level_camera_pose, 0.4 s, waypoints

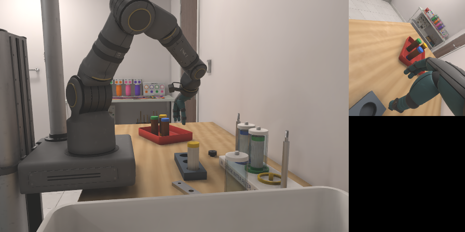R 21 180 1019, 1 100 0, -30 0 95, 61, tips 13 2 105, 20 76 106, 5 76 105. Base. Camera 328, 0 16 99, 100 0 0
R505545505501600500470500595061t500500500i500500500m500500500 B500500500

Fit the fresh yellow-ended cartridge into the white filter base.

R515545461500600500465500594061
